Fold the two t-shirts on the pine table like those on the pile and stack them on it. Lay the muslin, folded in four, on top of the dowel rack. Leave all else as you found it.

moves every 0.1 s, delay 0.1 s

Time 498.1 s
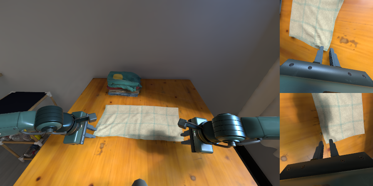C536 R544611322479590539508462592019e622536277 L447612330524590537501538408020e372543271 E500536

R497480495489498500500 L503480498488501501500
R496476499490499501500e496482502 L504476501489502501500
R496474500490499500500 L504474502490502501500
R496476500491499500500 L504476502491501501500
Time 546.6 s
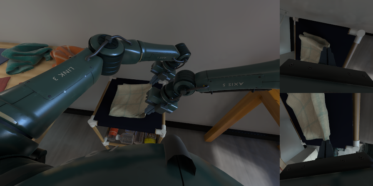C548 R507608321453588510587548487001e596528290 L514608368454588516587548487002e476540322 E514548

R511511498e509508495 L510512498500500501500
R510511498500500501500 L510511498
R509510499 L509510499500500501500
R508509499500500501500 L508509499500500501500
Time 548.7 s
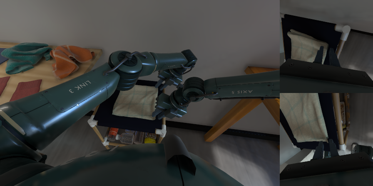C548 R517614320459591510590542487019e601530287 L524614367460591514590542487020e487547316 E514548

R504480499499500495500 L504479499499500495500
R503479500499500495500 L503478500499500495500
R503479499499500495500 L502478500499500495500
R504478498499499496500 L500478498499501496500
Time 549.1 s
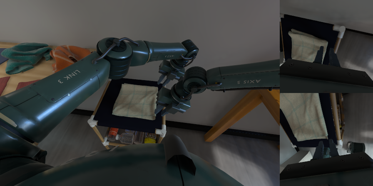C548 R519606319467594509593534486019e600523286 L526606366468594514593534486020e481540320 E514548

R507477497500498496500e502482494 L497477497500501496500
R511478495502496496500e504481491 L489476496500502495500
R514477492503494496500 L482474495500503493500
R516477490503493496500 L479474493501504493500
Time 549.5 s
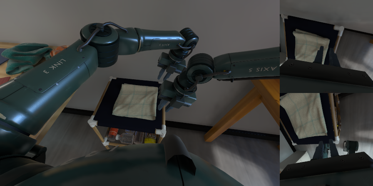C548 R522596318473596508595528489019e601516284 L524596365475596514595527484020e472533324 E514548

R516476491503493495500 L479474492501504494500
R516476491503493495500 L479474493500504494500
R516476491502493496500 L478473493500504494500
R516477490502493496500 L478474492500504494500e463483499
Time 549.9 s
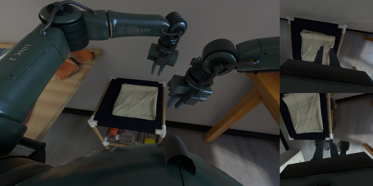C548 R529586314478597510598522501019e606510277 L515585362486598516596518479020e453525328 E514548

R516477490503493495500 L478475492500504494500
R516478491503493495500 L477477491500505496500
R515480491503492496500 L476479489501505497500
R515482490503490496500 L473482486501506498500
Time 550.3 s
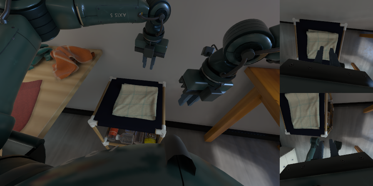C548 R536576310483598513598515512019e610506269 L506574358495598517596510473020e437519326 E514548

R514483490503489495500 L470484484501507500500
R515483490503488495500 L468485483501508501500
R515483490504488495500 L468485483501508501500
R515483490504488495500 L468485483501508500500
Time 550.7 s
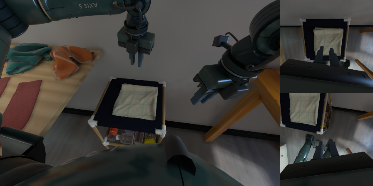C548 R543568306487598515596508528019e615504261 L493567351498598520592509463020e421516322 E514548

R515484489503488495500e508496481 L468485482501508500500
R515484489503488495500 L468485482501508501500
R515483490503488495500 L468485483501508501500
R515483490503488495500 L468485483501507501500
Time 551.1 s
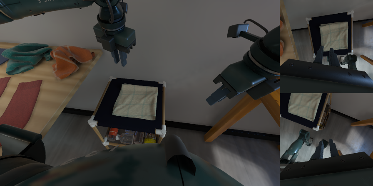C548 R549561301491598519589499545019e619503253 L479560344501598522587510452020e406515315 E514548

R515483490503488495500 L468485482501507501500
R515483490503488496500 L468485482501508501500
R514485490503489496500 L470486483501508500500
R508490494502494497500 L482492490
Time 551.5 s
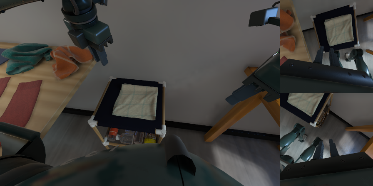C548 R556553296494597523578490562019e624505243 L464552335503597524580512441020e390518303 E514548

L494498497500501501500
L500500500
R500501500500500500500 L500500500
R500500500500500500540 L500500500500500500540
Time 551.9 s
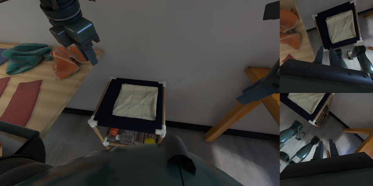C548 R558551295495597523575488565019e624505242 L461551333503597524579512439020e389518302 E514548

R500500500500500500540 L500500500500500500540
R500500500500500500540 L500500500500500500540
R500500500500500500540 L500500500500500500540
R500500500500500500540 L500500500500500500540
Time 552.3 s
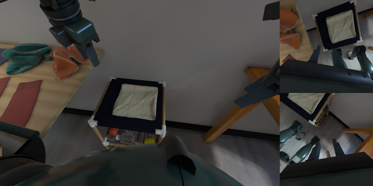C548 R558551295495597524575488565044e624505242 L461551333503597524579512439042e389518302 E514548

R500500500500500500540 L500500500500500500540
R500500500500500500540 L500500500500500500540
R500500500500500500539 L500500500500500500540
L500500500500500500532
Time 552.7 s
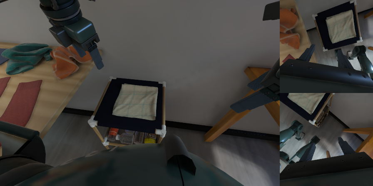C548 R558551295495597524575488565080e624505242 L461551333503597524579512439078e389518302 E514548

hold
hold
hold
hold
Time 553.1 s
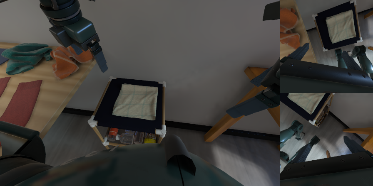C548 R558551295495597523575488565110e624505242 L461551333503597524579512439110e389518302 E514548

hold
hold
hold
hold
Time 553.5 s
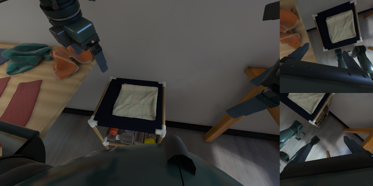C548 R558551295495597523575488565110e624505242 L461551333503597524579512439110e389518302 E514548

hold
hold
hold
hold
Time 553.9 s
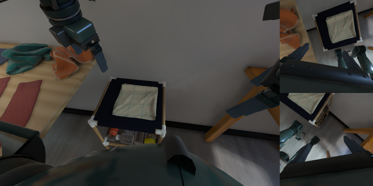C548 R558551295495597523575488565110e624505242 L461551333503597524579512439110e389518302 E514548

done
